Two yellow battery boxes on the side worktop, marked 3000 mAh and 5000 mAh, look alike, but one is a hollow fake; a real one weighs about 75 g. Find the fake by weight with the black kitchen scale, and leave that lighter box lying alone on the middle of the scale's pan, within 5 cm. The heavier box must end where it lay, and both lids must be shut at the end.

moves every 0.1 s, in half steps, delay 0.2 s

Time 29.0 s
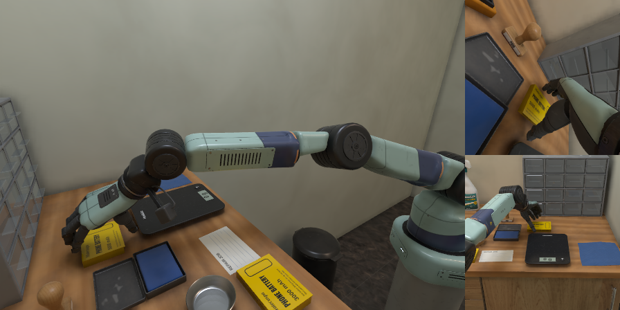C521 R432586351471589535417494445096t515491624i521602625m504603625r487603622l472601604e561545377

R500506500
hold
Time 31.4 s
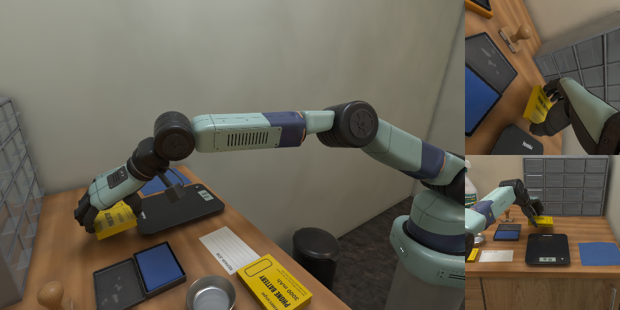C521 R438576357472589536416495445071t515504624i522590625m504591625r488584622l473586609e566530383

R598512597500504498500
R591524589498504498500
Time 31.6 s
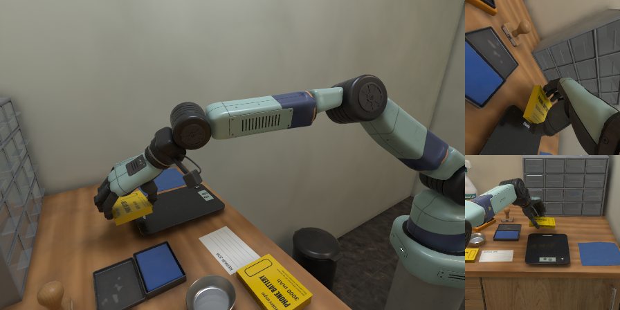C521 R445574364471589536416495446071t515504624i522590625m504591625r488584622l473586609e572518390

R567538565
R542548541
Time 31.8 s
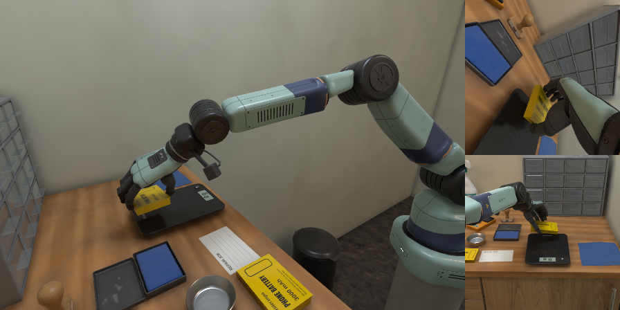C521 R453574373472589537415495447071t515504624i522590625m504591625r488584622l473586609e580509395

R520546517
R507538507t500514500i499490500
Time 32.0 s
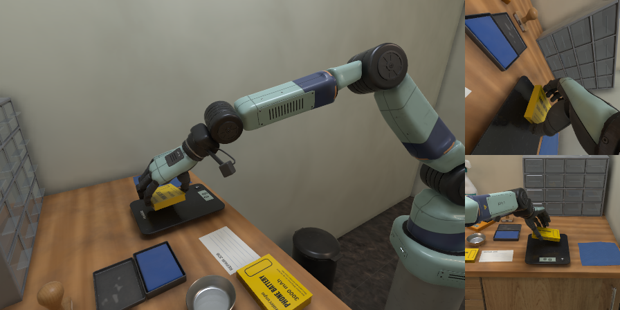C521 R460577379472589536415495448071t515505624i522590625m504591625r488584622l473586609e585504399

R502526502
R500520500
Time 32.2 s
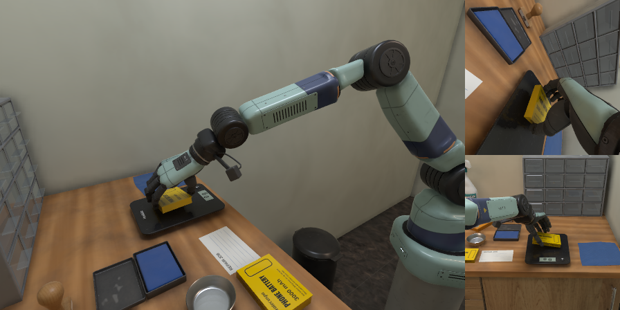C521 R462581381473589536415495448071t515505624i522590625m504591625r488584622l473586609e586503400

hold
hold
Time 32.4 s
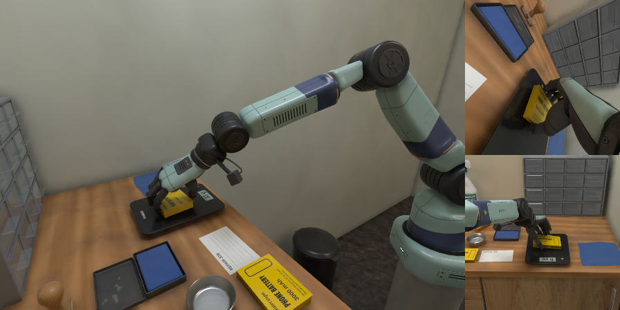C521 R462583381473589536415495448071t515505624i522590625m504591625r488584622l473586609e585503399

hold
hold
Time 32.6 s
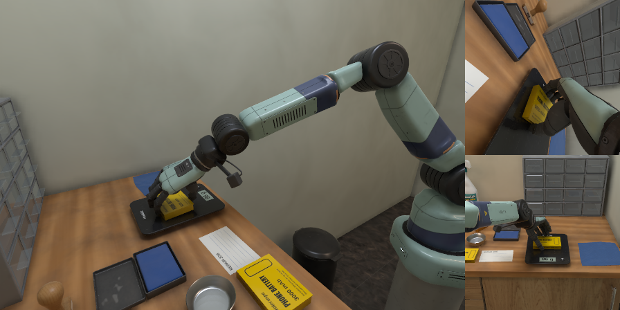C521 R462584381473589536415495448071t514505624i522590625m504591625r488584622l473586609e585504399

R500500500t500508500i499495500m501497500
R500498500t500501500i500499500m500499500
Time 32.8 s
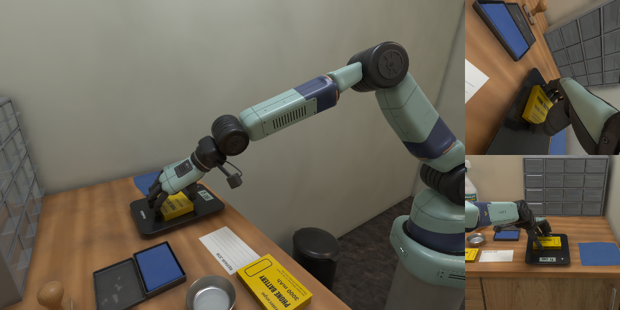C521 R462585381473589536415495448071t514504624i522590625m504591625r488584622l473586609e585504399

Rt500498500i500502500m500502500r500502500l500501500
R500496500t500496500i500504500m500504500r500505500l500504499
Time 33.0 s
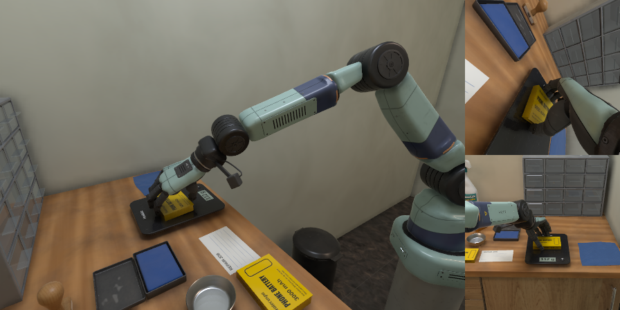C521 R462585381473589536415495448071t514504624i521590625m504591625r488584622l473586609e585504399

Rt500491500i500509500m500509500r500514500l500512496
Ri500508500r500513500
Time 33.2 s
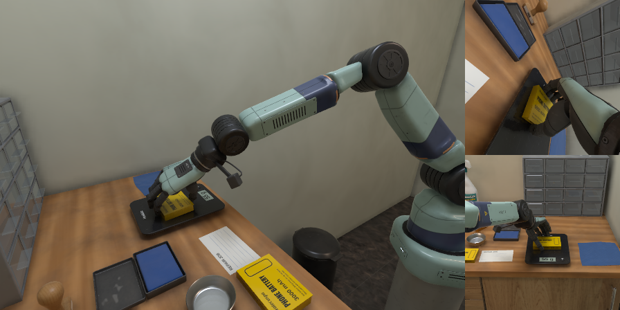C521 R462584381473589536415495448074t514503624i522591625m504592625r488585622l473587609e585504399

Rt501495500m500503500
Ri499500500l499503499
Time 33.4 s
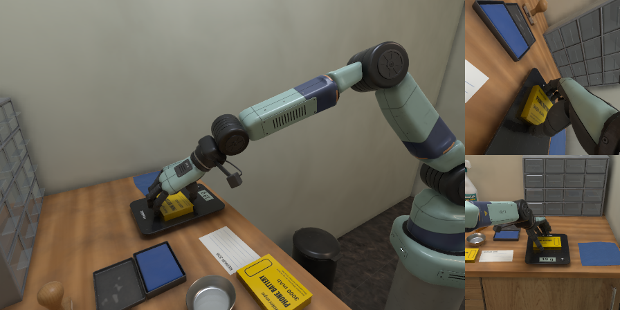C521 R462584381473589536415495448082t514499624i521595625m504596625r488591622l473592608e585504399

Rr500501500
hold
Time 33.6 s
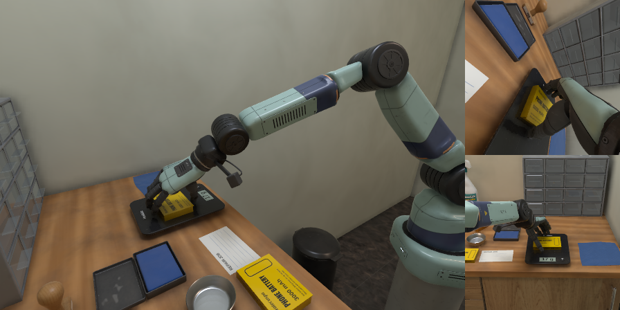C521 R462584381473589536415495448091t514494624i522600625m504600625r488599622l473598606e585504399

R500486500t500494499i500506499m500507500r500507500l500506497
R500464500495500503500r500507500
R508436503487500506500i500505499
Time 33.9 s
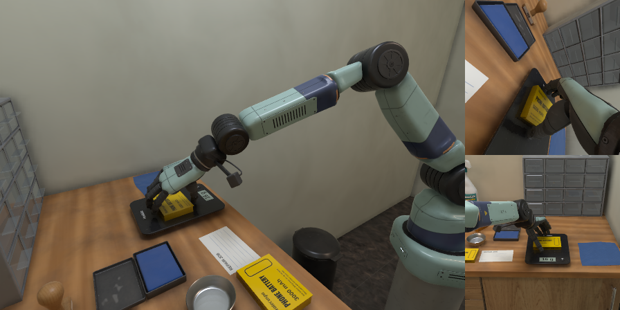C521 R462584381473589536415495448091t515494624i521599625m504600625r488599622l472599605e585504399

R521416505476500508500
R537412508468498511500
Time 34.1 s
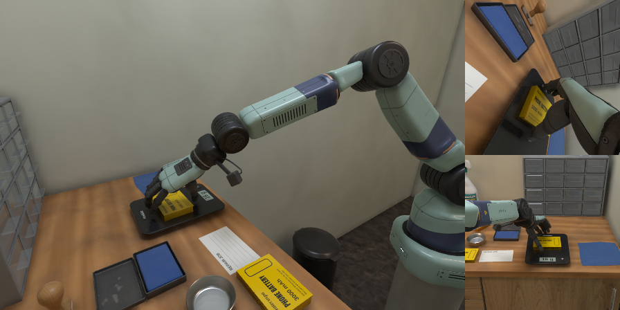C521 R462582381473589536415495448096t515489623i521604624m504605625r487605622l472602603e586503400

R549416508463496514500
R555430511463494514500
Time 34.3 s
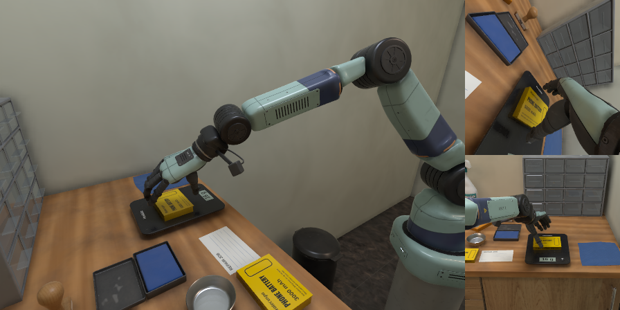C521 R463576381471590531415490449096t515488623i521606624m504606625r487606622l472604603e589501402

R557440509463494514500
R553448508468494513500
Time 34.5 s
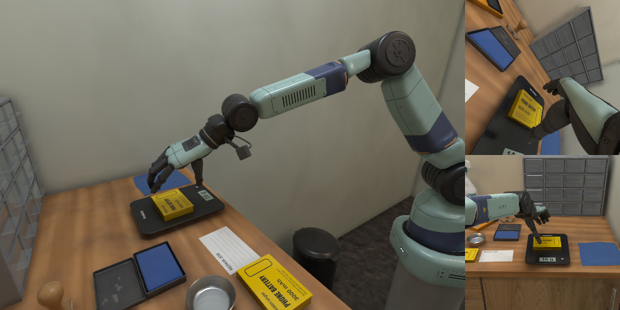C521 R466569382467592522416482449096t515488623i521606624m504606625r487606622l472604603e594497408

R545456507472494510500
R532468505479496507500
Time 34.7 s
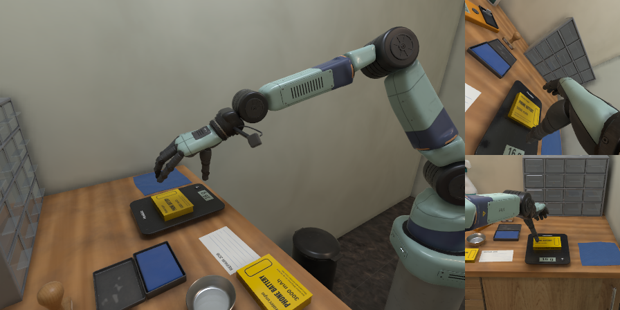C521 R471564382463592512418473450096t515488623i521606624m504606625r487606622l472604603e600495415

R518482503
R508494501494498501500
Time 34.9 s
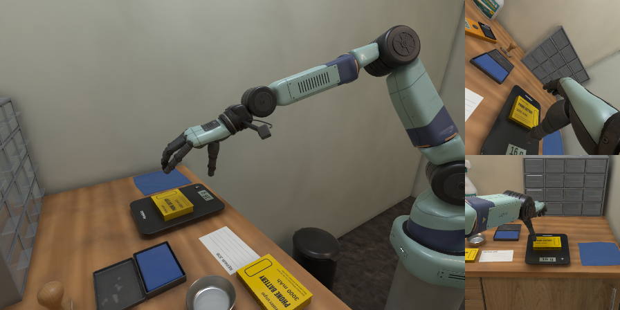C521 R475560382459591504419466451096t515488623i521606624m504606625r487606622l472604603e605494421

hold
hold
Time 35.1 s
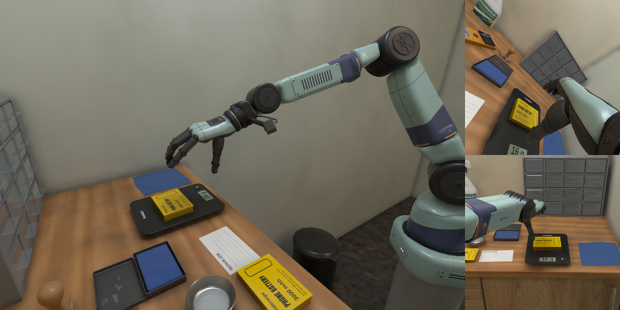C521 R477558382458591499420463452096t515488623i521606624m504606625r487606622l472604603e607494425

hold
hold
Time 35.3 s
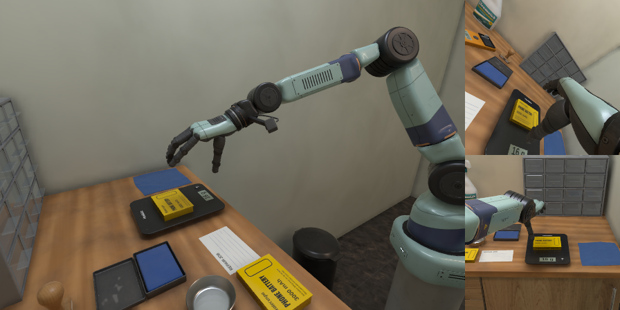C521 R477558382458591498421462452096t515488623i521606624m504606625r487606622l472604603e607494426

hold
hold
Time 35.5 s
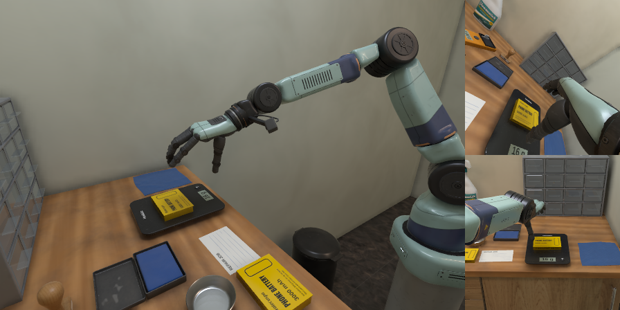C521 R477558382458591498421462452096t515488623i521606624m504606625r487606622l472604603e607494426

hold
hold
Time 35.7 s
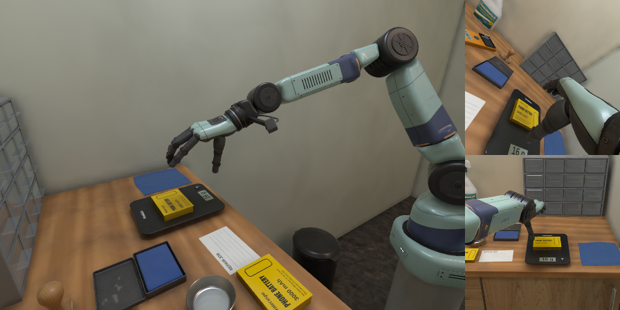C521 R477558382458591498421462452096t515488623i521606624m504606625r487606622l472604603e607494426

hold
hold
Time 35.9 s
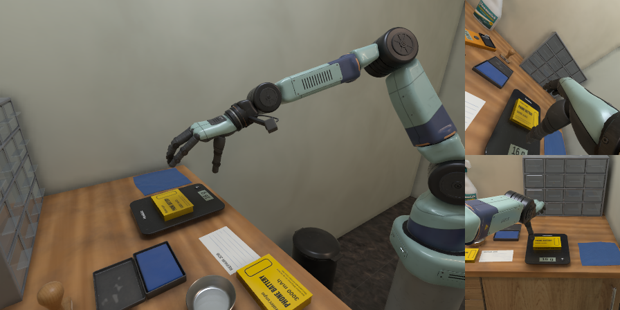C521 R477558382458591498421462452096t515488623i521606624m504606625r487606622l472604603e607494426

hold
hold
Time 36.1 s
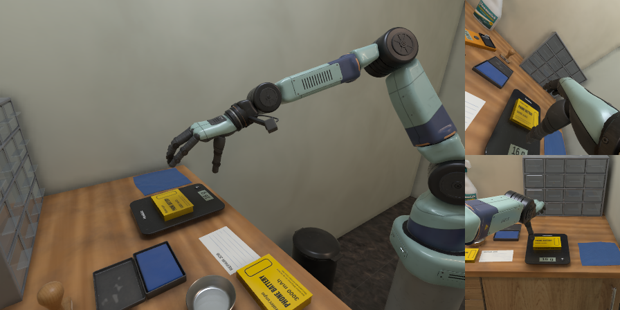C521 R477558382458591498421462452096t515488623i521606624m504606625r487606622l472604603e607494426

done
